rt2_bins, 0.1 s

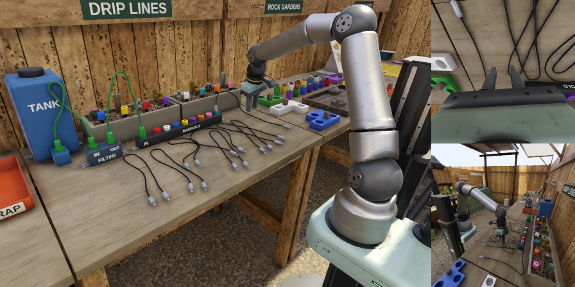R -123 -551 90, -14 -15 -98, 99 2 -14, 29. Camera 695 148 495, -58 -66 -48, -75 66 2

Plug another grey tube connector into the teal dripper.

0 117 136 125 150 123 133 187
